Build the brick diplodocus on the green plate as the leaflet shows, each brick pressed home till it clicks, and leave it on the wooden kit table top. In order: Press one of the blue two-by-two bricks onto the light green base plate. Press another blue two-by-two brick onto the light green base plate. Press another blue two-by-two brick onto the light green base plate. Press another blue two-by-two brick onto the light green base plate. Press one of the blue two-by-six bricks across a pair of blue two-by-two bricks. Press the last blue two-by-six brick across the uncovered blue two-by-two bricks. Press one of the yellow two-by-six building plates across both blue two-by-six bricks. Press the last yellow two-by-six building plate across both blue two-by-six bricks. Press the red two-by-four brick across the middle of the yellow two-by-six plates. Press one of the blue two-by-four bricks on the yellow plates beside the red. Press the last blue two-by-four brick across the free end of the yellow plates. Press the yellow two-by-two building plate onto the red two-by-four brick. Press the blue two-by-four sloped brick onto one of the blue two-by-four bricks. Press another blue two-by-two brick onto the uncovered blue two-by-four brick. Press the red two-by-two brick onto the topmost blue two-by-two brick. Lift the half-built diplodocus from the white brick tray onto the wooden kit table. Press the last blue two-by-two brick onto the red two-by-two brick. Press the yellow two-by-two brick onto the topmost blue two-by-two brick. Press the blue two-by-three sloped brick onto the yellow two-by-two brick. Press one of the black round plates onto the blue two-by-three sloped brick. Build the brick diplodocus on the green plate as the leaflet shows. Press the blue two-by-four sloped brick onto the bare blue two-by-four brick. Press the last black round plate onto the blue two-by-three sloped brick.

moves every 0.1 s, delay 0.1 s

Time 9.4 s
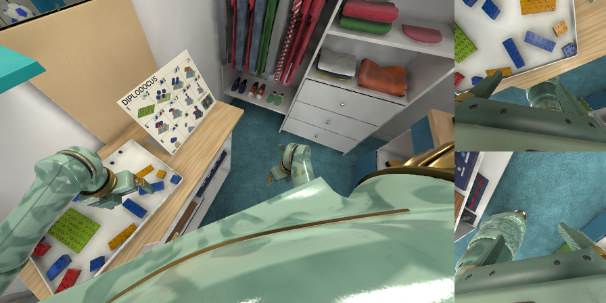C557 R568661303500600501597500525110e563611230 L433622289500600500597500525110e387587238 E486557

E647468
E632472
E606477
E571485
hold
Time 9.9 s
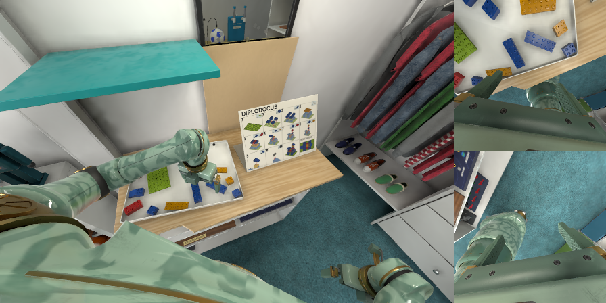C548 R597664241500600501590500456110e547614188 L486625317500600500590500457110e417590307 E526548

hold
hold
hold
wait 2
L499500501
L494504510500499500500
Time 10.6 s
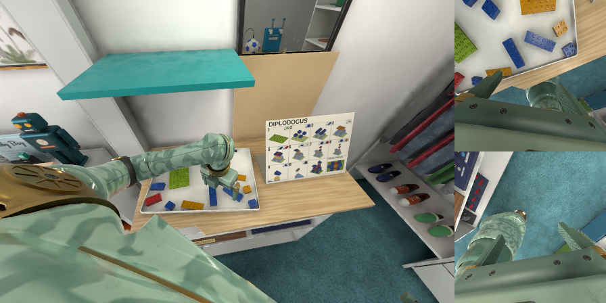C547 R598664232501600501586500448110e543614184 L493626318500600500586500449110e424591314 E531547

L487508522500498500500
L480513534500496500500
L475516542500494500500e486505486
L473517547501494500500e490506487
L473517548501494500460e494505490
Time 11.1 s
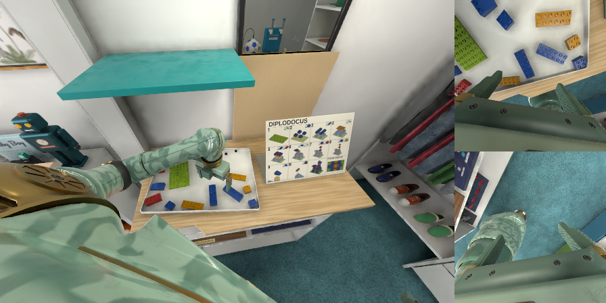C547 R598664232501600501586500448110e543614184 L485632333500600499589500455110e418592309 E531547

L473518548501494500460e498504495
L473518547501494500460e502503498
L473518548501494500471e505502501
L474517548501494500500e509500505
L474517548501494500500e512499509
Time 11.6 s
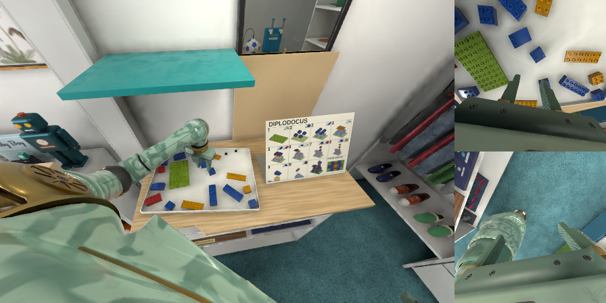C547 R598664232501600501586500448110e543614184 L472640355500600499593500464041e419593308 E531547

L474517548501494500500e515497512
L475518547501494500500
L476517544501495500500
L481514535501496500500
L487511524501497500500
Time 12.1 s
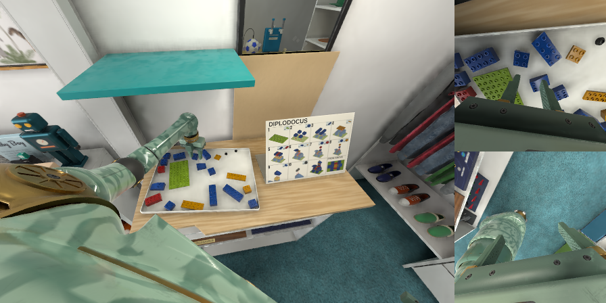C547 R598664232501600501586500448110e543614184 L458649379500600499596500473041e427591315 E531547

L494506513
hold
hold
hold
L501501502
